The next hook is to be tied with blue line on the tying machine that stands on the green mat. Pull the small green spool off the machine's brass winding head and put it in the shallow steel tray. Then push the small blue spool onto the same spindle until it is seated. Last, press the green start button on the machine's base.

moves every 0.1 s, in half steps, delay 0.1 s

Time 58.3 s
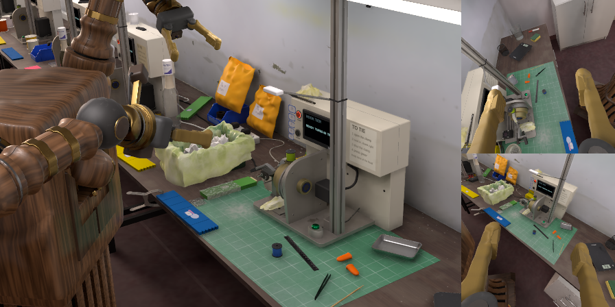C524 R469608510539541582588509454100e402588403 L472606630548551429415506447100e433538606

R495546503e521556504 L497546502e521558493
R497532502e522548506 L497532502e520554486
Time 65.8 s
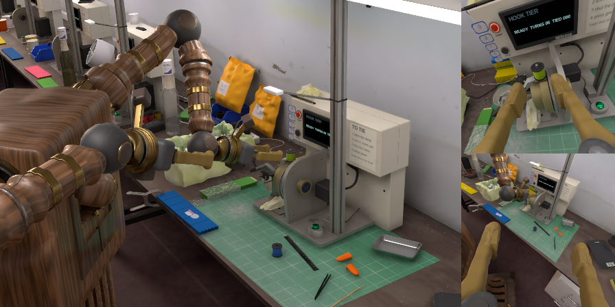C524 R469616510539541582588509454100e402598403 L514673633577536554557500418036e457594650

hold
hold
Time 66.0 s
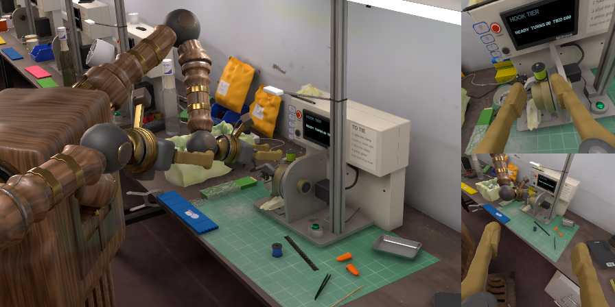C524 R469616510539541582588509454100e402598403 L514673633577536554557500418036e456594650

L510504510
L524508518
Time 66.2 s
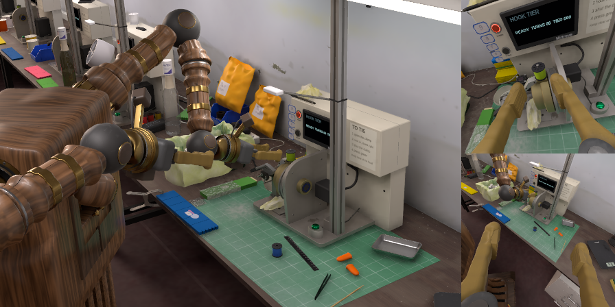C524 R469616510539541582588509454100e402598403 L514673633577536554557500418036e456594650

L539512528500502500500e519506485
L543512531
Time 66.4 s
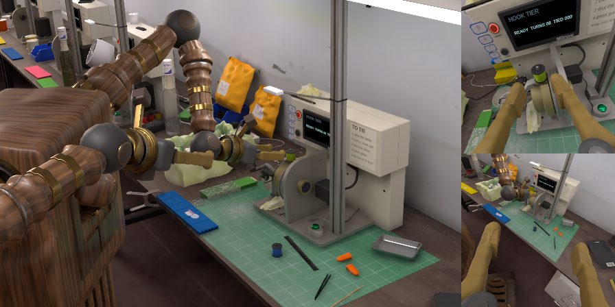C524 R469616510539541582588509454100e402598403 L516674635576536554557500418036e456594650

L542508529
L536504528500502500500
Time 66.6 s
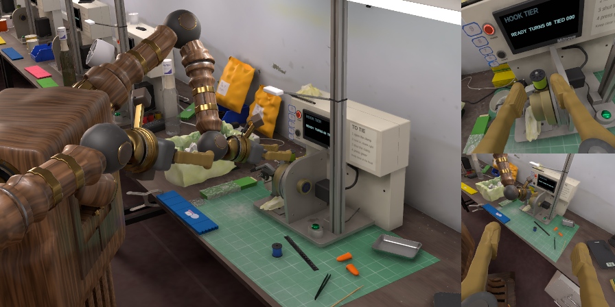C524 R469616510539541582588509454100e402597403 L521675637577536553557500418036e457594650

L530500524
L523498521
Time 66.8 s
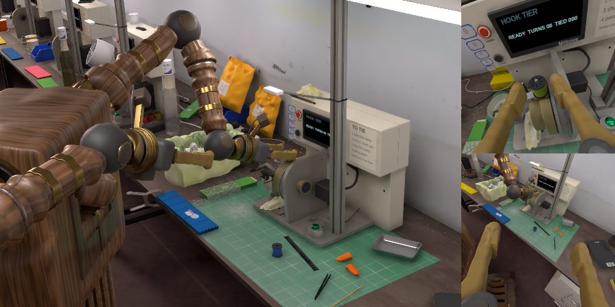C524 R469616510539541582588509454100e402597403 L524676639577536553556500417036e457595650

L516498516
hold
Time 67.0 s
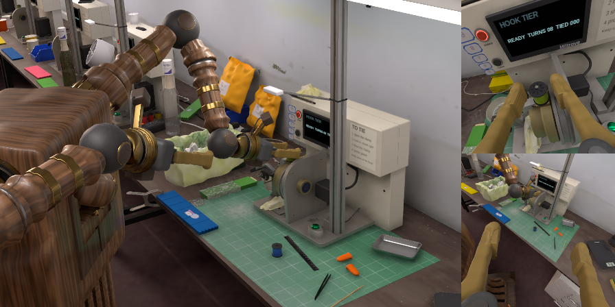C524 R469616510539541582588509454100e402597403 L526675641577536552556500417036e456595651

hold
hold
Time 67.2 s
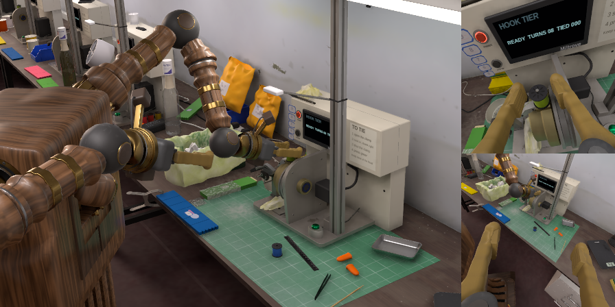C524 R469616510539541582588509454100e402598403 L527675641577536552556500417036e456594651

hold
L495502503503500501495
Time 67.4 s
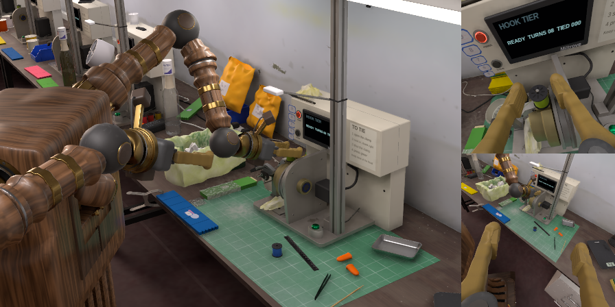C524 R469616510539541582588509454100e402598403 L527675641577536552556500417036e456595651

L495506503
hold
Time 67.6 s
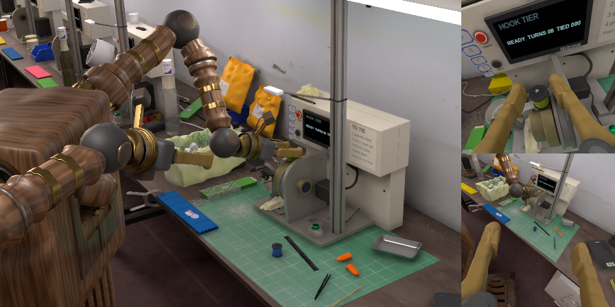C524 R469616510539541582588509454100e402598403 L527676641578536552556500417031e456595651

L497500502500500500500
hold
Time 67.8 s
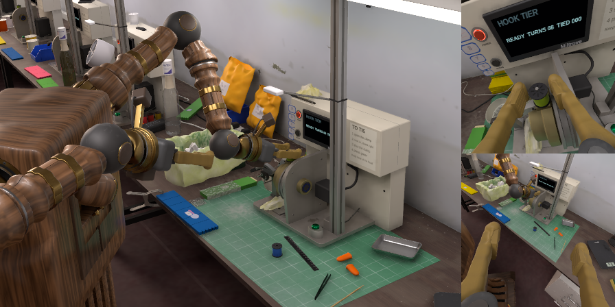C524 R469616510539541582588509454100e402598403 L527677641577536552556500417031e456595650

L497496502500500500469
hold
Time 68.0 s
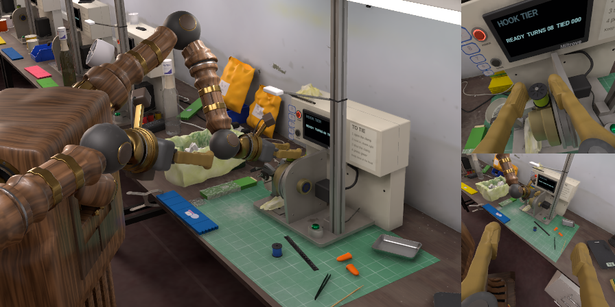C524 R469616510539541582588509454100e402597403 L527676641577536552556500417028e456595651

hold
hold
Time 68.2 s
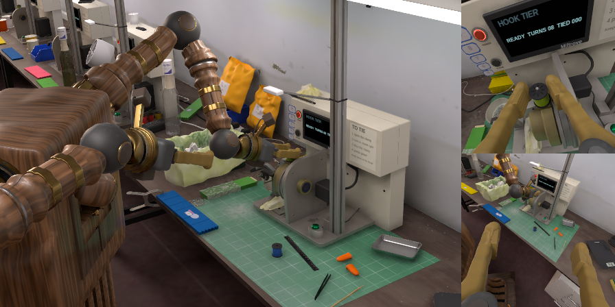C524 R469616510539541582588509454100e402597403 L527676641577536552556500417024e456595651

hold
L497492502
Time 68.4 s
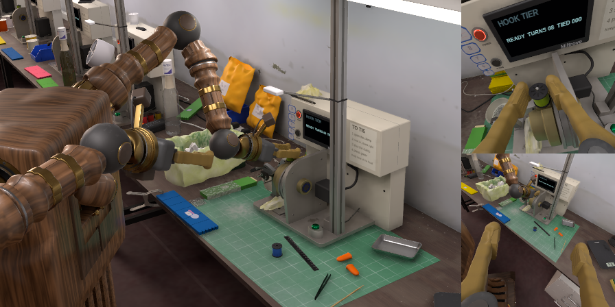C524 R469616510539541582588509454100e402597403 L527676641577536552556500417024e456595651

L497488502
L497480502
